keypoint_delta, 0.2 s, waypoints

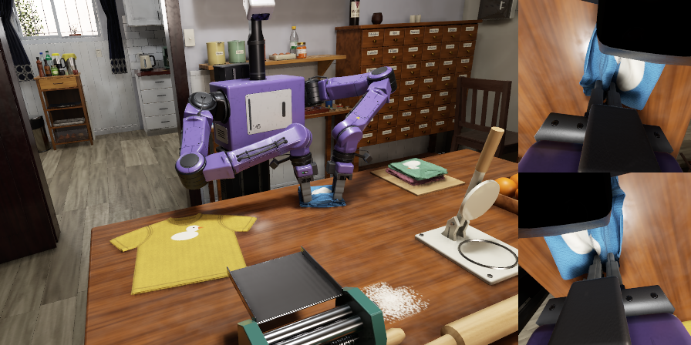R 133 508 1089, 13 99 0, 7 -1 -100, 11. L 233 508 1095, -13 99 -1, -6 1 100, 11. Base. Camera 531, -2 35 93, 100 5 0

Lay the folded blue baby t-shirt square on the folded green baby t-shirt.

R500492499498501495498501505 L501492499500501497500501507 B500500500
